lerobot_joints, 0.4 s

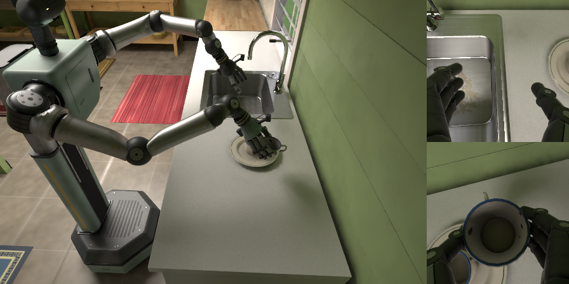R joints 62 5 -32 59 -22 -74 149, 863 -132 135, 69 -15 -71, -22 -98 0, 72, tips 0 -47 145, 23 39 147, 0 42 147, -23 40 147. L joints 105 42 -100 81 -61 -9 -149, 763 270 172, 59 -7 -81, -12 -99 0, 101, tips 0 60 145, 23 -59 147, 0 -59 147, -23 -58 147. Torso joints 744. Camera 675 -858 815, -3 74 -67, 100 4 0
{"right_j1.pos": 62.1, "right_j2.pos": 5.4, "right_j3.pos": -32.0, "right_j4.pos": 58.5, "right_j5.pos": -21.9, "right_j6.pos": -74.0, "right_j7.pos": 148.8, "right_grip.pos": 57, "right_thumb_x.pos": 0.0, "right_thumb_y.pos": -47.3, "right_thumb_z.pos": 144.7, "right_index_x.pos": 23.0, "right_index_y.pos": 38.7, "right_index_z.pos": 146.6, "right_middle_x.pos": 0.0, "right_middle_y.pos": 42.1, "right_middle_z.pos": 146.7, "right_ring_x.pos": -23.0, "right_ring_y.pos": 40.3, "right_ring_z.pos": 146.6, "left_j1.pos": 104.6, "left_j2.pos": 42.3, "left_j3.pos": -99.8, "left_j4.pos": 80.8, "left_j5.pos": -60.7, "left_j6.pos": -8.7, "left_j7.pos": -148.7, "left_grip.pos": 80, "left_thumb_x.pos": 0.0, "left_thumb_y.pos": 59.9, "left_thumb_z.pos": 144.8, "left_index_x.pos": 23.0, "left_index_y.pos": -58.5, "left_index_z.pos": 146.5, "left_middle_x.pos": 0.0, "left_middle_y.pos": -58.9, "left_middle_z.pos": 146.8, "left_ring_x.pos": -23.0, "left_ring_y.pos": -58.3, "left_ring_z.pos": 146.5, "t1.pos": 743.8}

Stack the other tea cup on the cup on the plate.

{"right_j1.pos": 64.4, "right_j2.pos": 0.6, "right_j3.pos": -36.9, "right_j4.pos": 54.1, "right_j5.pos": -16.4, "right_j6.pos": -74.9, "right_j7.pos": 149.9, "right_grip.pos": 45, "right_thumb_x.pos": 0.0, "right_thumb_y.pos": -26.1, "right_thumb_z.pos": 142.7, "right_index_x.pos": 23.0, "right_index_y.pos": 26.9, "right_index_z.pos": 144.5, "right_middle_x.pos": 0.0, "right_middle_y.pos": 26.7, "right_middle_z.pos": 144.8, "right_ring_x.pos": -23.0, "right_ring_y.pos": 27.0, "right_ring_z.pos": 144.7, "left_j1.pos": 104.6, "left_j2.pos": 42.3, "left_j3.pos": -99.7, "left_j4.pos": 80.8, "left_j5.pos": -60.7, "left_j6.pos": -8.7, "left_j7.pos": -148.7, "left_grip.pos": 80, "left_thumb_x.pos": 0.0, "left_thumb_y.pos": 60.7, "left_thumb_z.pos": 144.8, "left_index_x.pos": 23.0, "left_index_y.pos": -58.2, "left_index_z.pos": 146.1, "left_middle_x.pos": 0.0, "left_middle_y.pos": -59.3, "left_middle_z.pos": 146.0, "left_ring_x.pos": -23.0, "left_ring_y.pos": -58.9, "left_ring_z.pos": 146.2, "t1.pos": 743.9}
